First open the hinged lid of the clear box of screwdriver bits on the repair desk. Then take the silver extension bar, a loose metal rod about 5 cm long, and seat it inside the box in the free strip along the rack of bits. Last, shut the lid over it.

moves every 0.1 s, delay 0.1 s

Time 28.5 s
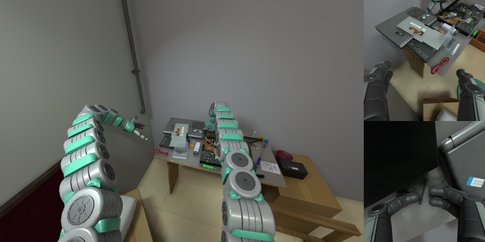C534 R557688468493600504424492564015t500483629i512516630m488516630e557602404 L435647431564571529541500409126t500575645i512426647m488426647e408583352

R500502499500500501500t500502500i500498500m500498500
R500503499t500505500i500496500m500495500
Ri500496500
Rt500503501i500496500m500495500
Rt500502501i500495500m500495500
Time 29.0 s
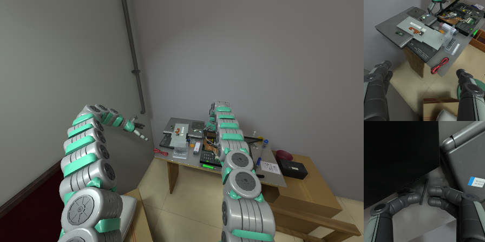C534 R557688468492600504424491564008t500488628i512513630m488512630e558602404 L435647431564571529541500409126t500575645i512426647m488426647e408583352

Rt500502501m500495500
Rt500502501i500495500m500495500
Rt500503501i500495500m500496500
Rt500499501i500500499m500500499
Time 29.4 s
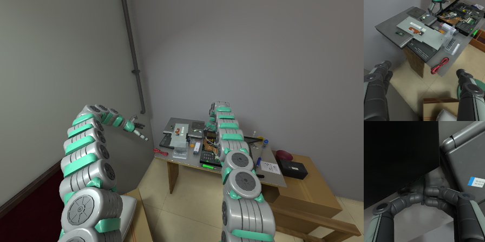C534 R557688468492600505424491564000t500490628i512508630m488507631e558602404 L435647431564571529541500409126t500575645i512426647m488426647e408583352

Rt500500499i500499499m500499499
Rt500501498i500499498
Rt500502499i500498499m500498499
hold
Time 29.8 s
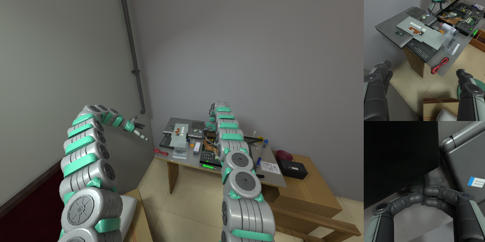C534 R557688468492600505424491564000t500490628i512508630m488506630e558602404 L435647431564571529541500409126t500575645i512426647m488426647e408583352

R500499499i500498499m500497499
R500494499
R500486500t500503499
R500478501i500498499
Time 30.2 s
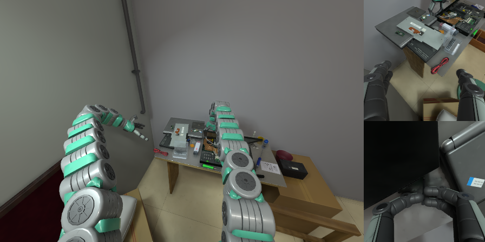C534 R557687468492600504424491564000t500490628i512507630m488506630e558601404 L435647431564571529541500409126t500575645i512426647m488426647e408583352

R500472503
R499468503500501500500
R492466501500503500500
R482466498500507500500
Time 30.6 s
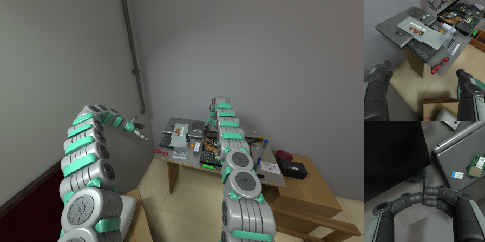C534 R557675468492600505424491565000t500490629i512507630m488506630e558596403 L435647431564571529541500409126t500575645i512426647m488426647e408583352

R468469494501511500500
R458474492502515501500
R453476492502517501500
R452477490502518500500
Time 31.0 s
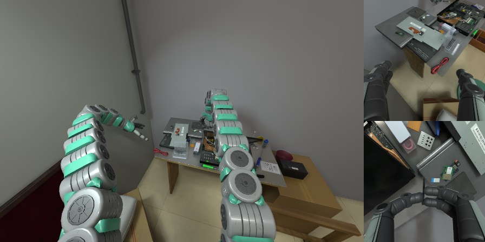C534 R544662466492599508435489576000t500491629i512507630m488506630e548581399 L435647431564571529541500409126t500575645i512426647m488426647e408583352

R453480484502518500500
R456484476502518501500
R464489469502516501500
R472496463501515501500
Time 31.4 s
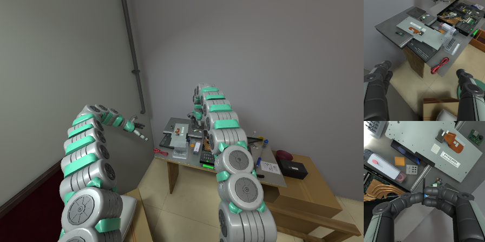C534 R524653459495599513459486590000t500491629i512507630m488506630e533566390 L435647431564571529541500409126t500575645i512426647m488426647e408583352

R475499458501515501500
R475499454502516500500
R474500452502516500500
R474500452501516501500e467482460
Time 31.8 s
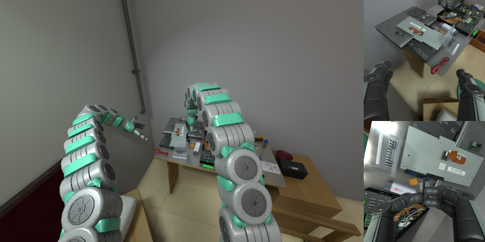C534 R512653441498598517481482597000t500491629i512507630m488506630e522553374 L435647431565571529541500409126t500575645i512426647m488426647e408583352

R474499453501516501500e465485460
R475501453501516500500
R477507458501515500500
R482517466500512500500 L500500500
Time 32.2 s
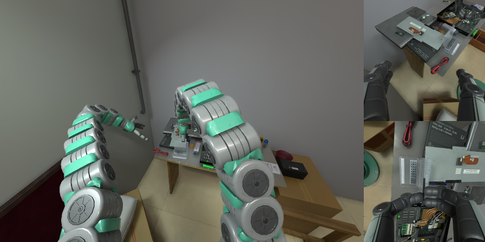C534 R501653420502598521505479598000t500491629i512507630m488506630e508546356 L435647431565571529541500409126t500575645i512426647m488426647e408583352

R489524481500508501500
R497531495
R501534502
R502532505
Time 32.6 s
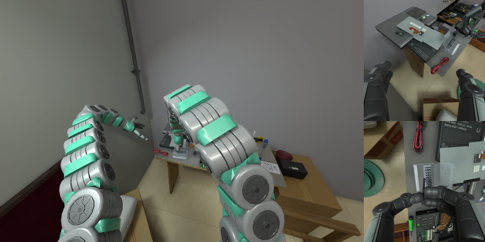C534 R496663411504598521518478596000t500491629i512507630m488506630e499550351 L435647431564571529541500409126t500575645i512426647m488426647e408583352

R502528504
R502522503
R501516503501500500500
R500512502
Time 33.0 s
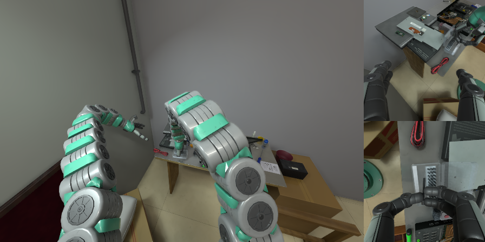C534 R497675412504598521518479596000t500491629i512507630m488506630e499559357 L435647431564571529541500409126t500575645i512426647m488426647e408582352

R500509501
R500507500
R500504500
R500502500
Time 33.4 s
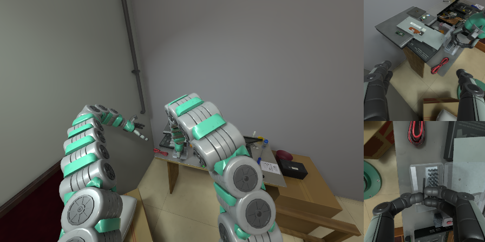C534 R497680413504598522518478596000t500491629i512507630m488506630e498562359 L435647431564571529541500409126t500575645i512426647m488426647e408582352

hold
hold
R501500501498496500500t500504498i500498500
R501500501497493501500
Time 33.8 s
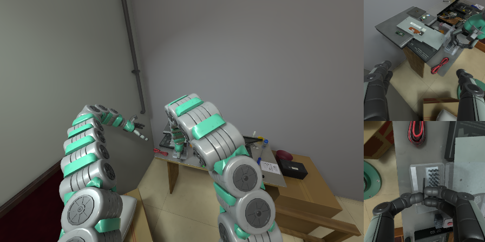C534 R497680413504598521517478596000t500491629i512507630m488506630e498562359 L435647431564571529541500409126t500575645i512426647m488426647e408583352

R502501501496492501500
R502501502496492501500
R501500501498495501500
R500500500499498500500
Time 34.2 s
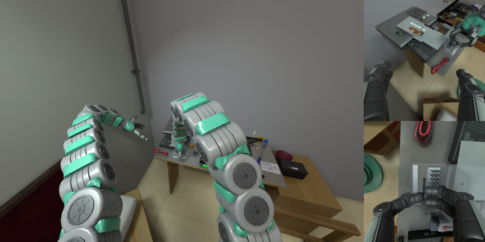C534 R498680414500599516506484599000t500491629i512507631m488506630e503562363 L435647431564571529541500409126t500575645i512426647m488426647e408582352

hold
hold
hold
Rt500502499i500499500m500499500
Rt500500499i500499500m500499500
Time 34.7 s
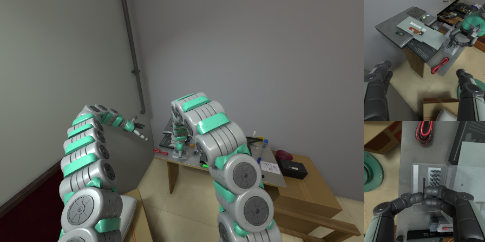C534 R498680413500599516505484599000t500491629i512507631m488506630e504562364 L435647431564571529541500409126t500575645i512426647m488426647e408583352

Rt500499500i500501500m500501500
Rt500498500i500502500m500502500
Rt500497500i500503500m500503500
Rt500497500i500504500m500504500
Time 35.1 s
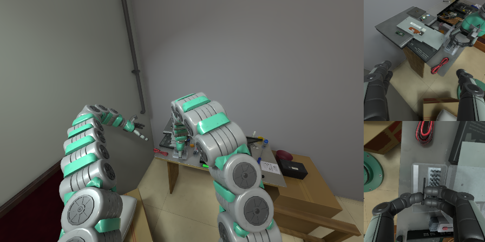C534 R498680413500599516505484599001t500490629i512508631m488507631e504562364 L435647431564571529541500409126t500575645i512426647m488426647e408583352

Ri500504500m500505500
hold
hold
hold
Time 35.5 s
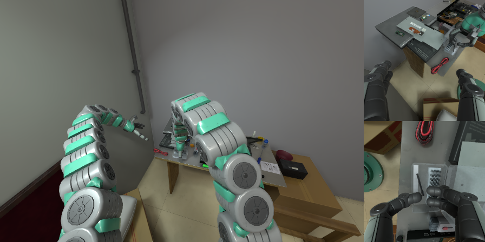C534 R498680413500599516505484599008t500487629i512512631m488511631e504562364 L435647431564571529541500409126t500575645i512426647m488426647e408583352

R500497500501501500500
R500491499504501500500
R500486499505502499500
R499485499505502499500
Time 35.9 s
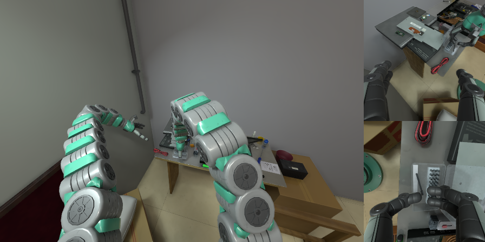C534 R498679413501598518506482598009t500487629i512513631m488512631e503560362 L435647431564571529541500409126t500575645i512426647m488426647e408583352

R499488499504502500500
R500494499502501500500
hold
hold
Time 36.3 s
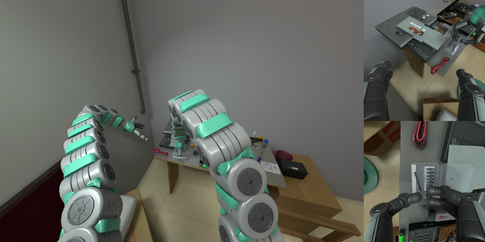C534 R498674413502597524508476597009t500487629i512513631m488512631e502557357 L435647431564571529541500409126t500575645i512426647m488426647e408583352

R499494501502502499500t500498500i500502499m500502500
R498487502504503499500t500492501i500508500m500508500
R498484502505503499500t500487501i500513500m500513500
R498484502505503499500t500483500i500517500m500517500
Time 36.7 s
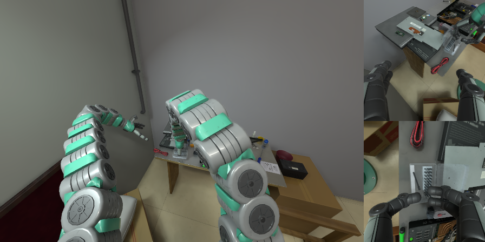C534 R497671414503596527510473596014t500484629i512515631m488515631e500555354 L435647431564571529541500409126t500575645i512426647m488426647e408583352

R498484502505503499500t500483505i500518507m500518507
R499485503504504500500t500484511i500518514m500518513
R501489508t500481515i500515513m500515513
R504495513t500481510i500516508m500517508
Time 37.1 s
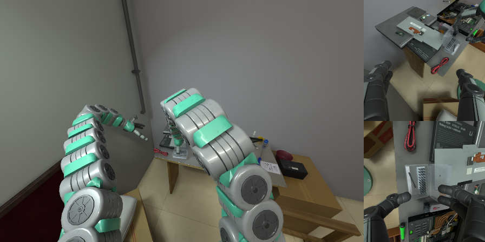C534 R497664415505594533515466593055t500464635i512536638m488536638e497552348 L435647431564571529541500409126t500575645i512426647m488426647e408583352

R505498515t500481505i500518503m500518504
R505498516t500483501i500518501m500519501
R504497516501500500500t500482500i500516501m500518501
R505499514t500486500i500513501m500513501
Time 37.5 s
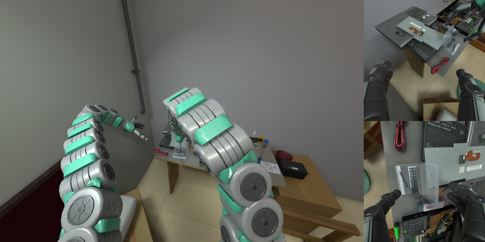C534 R498662421506594533516466593101t500440646i512558647m488558647e499553352 L435647431564571529541500409126t500575645i512426647m488426647e408582352

R504505510498500500500i500511500m500510500
R502511507496500500500t500496500
R503515507494500501500
R503517507493500502500
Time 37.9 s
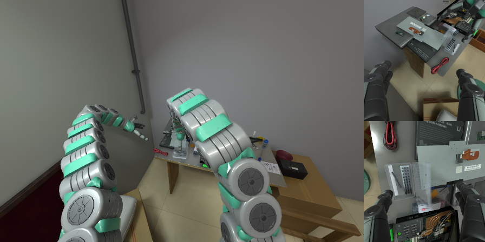C534 R500664426506595531516469594126t500426646i512573647m488573647e501555358 L435647431564571529541500409126t500575645i512426647m488426647e408582352

R503518506493500502500
R503518506494500501500
R501516504496500501500
R501513501
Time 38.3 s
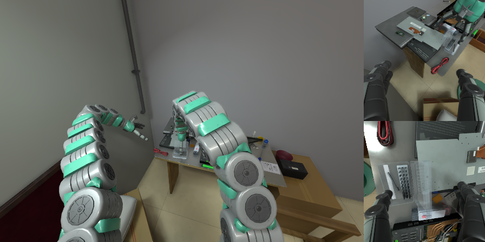C534 R501672428504598520516479596126t500425646i512574647m488574647e505561367 L435647431564571529541500409126t500575645i512426647m488426647e408582352

R501512500
R500511500
R500508499
R500504499
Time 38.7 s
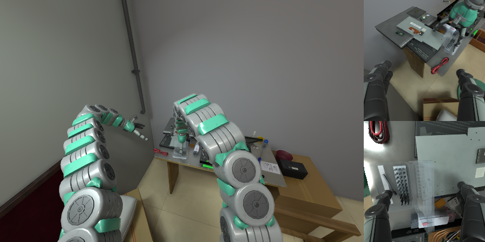C534 R501677429503598519516481597126t500425646i512574647m488574647e506565370 L435647431564571529541500409126t500575645i512426647m488426647e408582352

R500502500
hold
hold
hold
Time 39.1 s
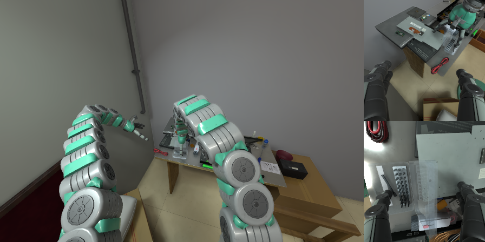C534 R501679429503598519516481597126t500425646i512574647m488574647e506566370 L435647431564571529541500409126t500575645i512426647m488426647e408583352

hold
R500500501
R499500502
R498500503
R498500503
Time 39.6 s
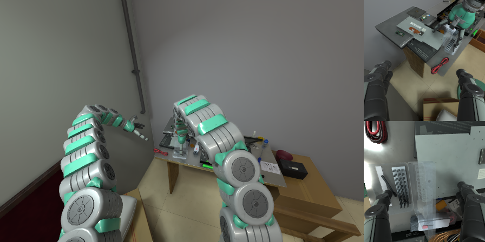C534 R501679429503598519516481597126t500425646i512574647m488574647e506566371 L435647431564571529541500409126t500575645i512426647m488426647e408582352

R498500502
R499500502
hold
hold
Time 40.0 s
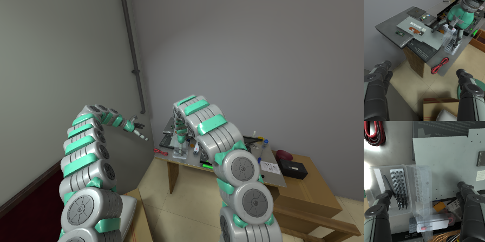C534 R500679430503598519517481597126t500425646i512574647m488574647e506567371 L435647431564571529541500409126t500575645i512426647m488426647e408582352

hold
R497500500
R494500500
R493500501
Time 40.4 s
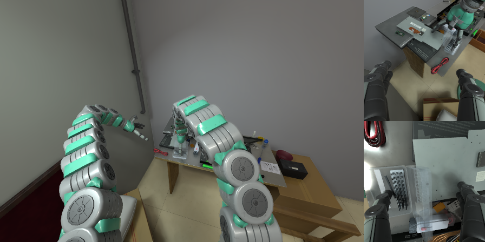C534 R499679430503598519517481597126t500425646i512574647m488574647e505567371 L435647431564571529541500409126t500575645i512426647m488426647e408583352

R494500502
R495500502
R496499501
R497496500
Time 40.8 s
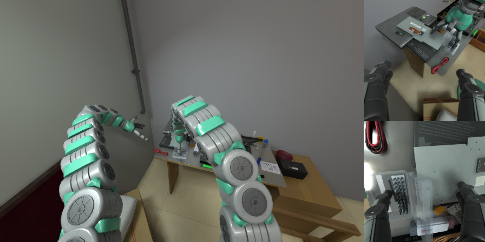C534 R497679431503598519517481597126t500425646i512574647m488574647e504568372 L435647431564571529541500409126t500575645i512426647m488426647e408582352

R499493499
R500488498
R501484496
R501484491504500499500
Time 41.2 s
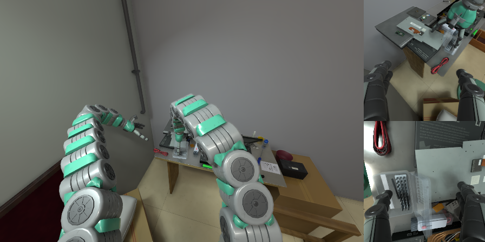C534 R497675430503598519516480597126t500425646i512574647m488574647e503565370 L435647431564571529541500409126t500575645i512426647m488426647e408583352

R500487485508500498500
R500489479511500498500
R500491480513500498500
R501499484511500497500
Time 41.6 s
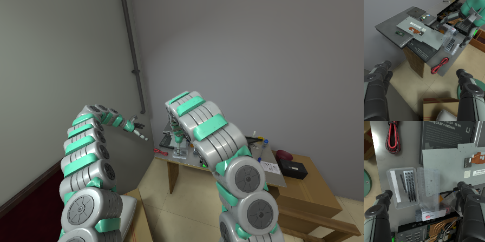C534 R497669423505594532516467593126t500425646i512574647m488574647e499558359 L435647431565571529541500409126t500575645i512426647m488426647e408583352

R501506490508500498500
R501511496504500499500
R500512500
R499510502
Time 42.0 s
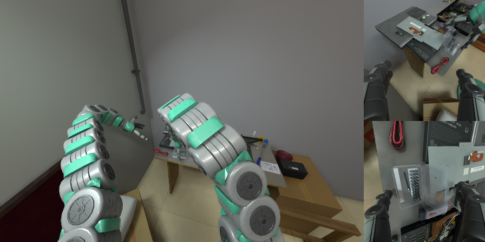C534 R498672420507591542515458589126t500425646i512574647m488574647e494559350 L435647431564571529541500409126t500575645i512426647m488426647e408583352

R500508502
hold
R500501501
hold
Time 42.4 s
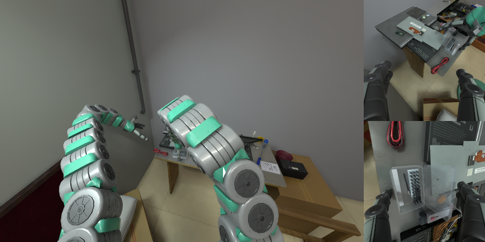C534 R497674421507591542515458589126t500425646i512574647m488574647e493562352 L435647431564571529541500409126t500575645i512426647m488426647e408582352

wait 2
R500501497t500506500i500494500m500494500
R499502495t500511500i500489500m500489500
R499502495501500500500t500511500i500489500m500488500
R500501495503500500500t500510500i500489500m500489500
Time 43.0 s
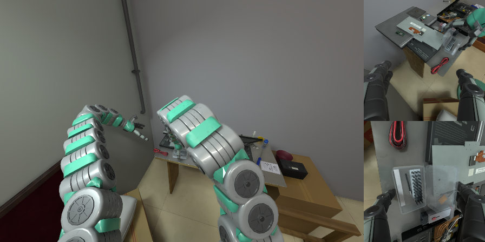C534 R497675419507590542515457589115t500433646i512566647m488565647e493562352 L435647431564571529541500409126t500575645i512426647m488426647e408583352

R499499493507500499500t500507500i500489500m500489500
R499497491510500498500t500506500i500489500m500499500
R499497491510500498500t500500501i500498500m500497500
R498497493509500498500t500517501i500486500m500484500
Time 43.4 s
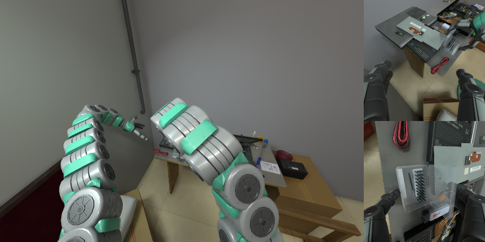C534 R497674417508585552514447584096t500442646i512553647m488557647e488563345 L435647431564571529541500409126t500575645i512426647m488426647e408583352

R499498493508500498500t500532499i500476499m500471499
R499497495508500499500t500497498i500501499m500501499
R499499494507500499500i500504499m500505499
R499500493507500498500t500487499i500504500m500504500
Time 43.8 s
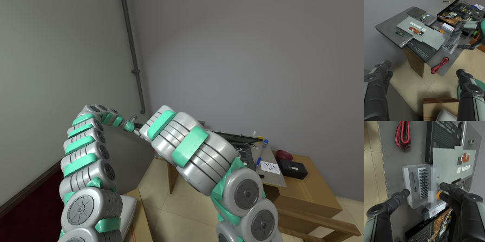C534 R496673414510578562513437577071t500455647i512543647m488543647e482566337 L435647431564571529541500409126t500575645i512426647m488426647e408583352

R499501490503500499500t500514499i500486499m500486499
R497501488499500500500t500505500i500499500m500498500
R497504484496500501500t500503500i500501500m500501500
R497508482495500501500t500499499i500506500m500506500
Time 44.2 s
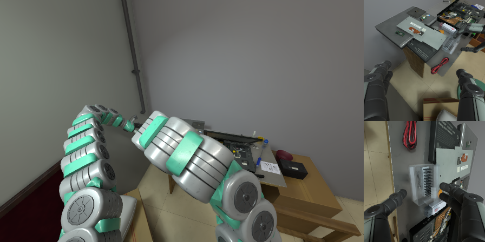C534 R496673409510576564512435575069t500454646i512540647m488540646e478568331 L435647431564571529541500409126t500575645i512426647m488426647e408583352

R498511483496500500500
R498512486497500500500
R498511490
R499508494
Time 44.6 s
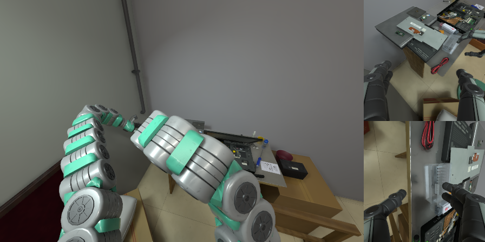C534 R495678402510579560513439578072t500454645i512544646m488544646e477568330 L435647431564571529541500409126t500575645i512426647m488426647e408583352

R499504498
hold
R500500500
hold
hold
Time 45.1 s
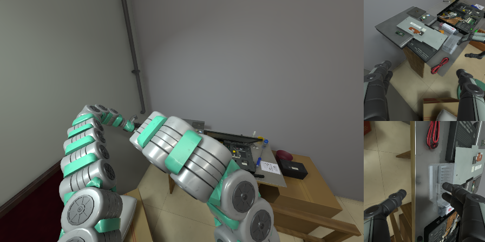C534 R494680401510579560513439578073t500454645i512544646m488544646e477569330 L435647431564571529541500409126t500575645i512426647m488426647e408582352

R500500504498500500500
R501500507498501501500
R501503506499501501500
R501506503499500500500
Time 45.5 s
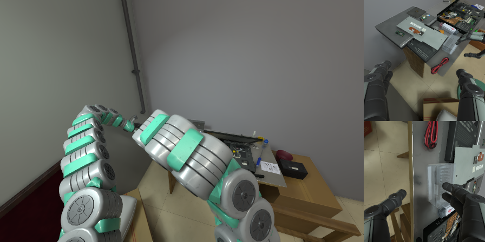C534 R495680403510581558514441580073t500454645i512544646m488544646e478569332 L435647431564571529541500409126t500575645i512426647m488426647e408582352

R500507501
R500508500
R501508499
R501508499i500497501m500497501
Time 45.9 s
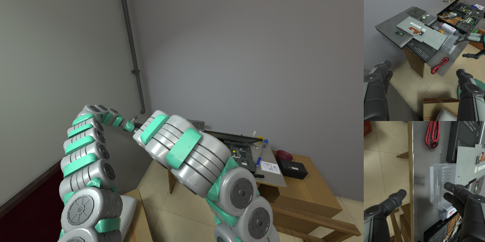C534 R494682404510580559513441579076t500454645i512548646m488548646e478570334 L435647431564571529541500409126t500575645i512426647m488426647e408582352

Ri500496501m500496501
Ri500495501m500495501
Ri500493501m500493501
hold
R501504500i500492501m500492501
R501497500i500491501m500491501
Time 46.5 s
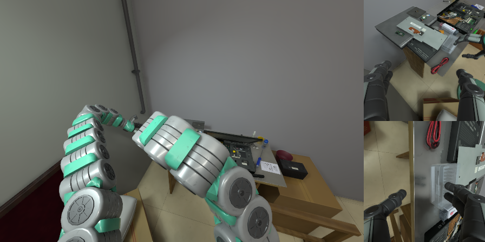C534 R494682404510580559513440579077t500455645i512548646m488548646e477571333 L435647431564571529541500409126t500575645i512426647m488426647e408582352

R502488500
R505475499497501500500i500493500m500493500
R508462499496501501500i500501500m500501500
R513454498494502501500i500504499m500504499
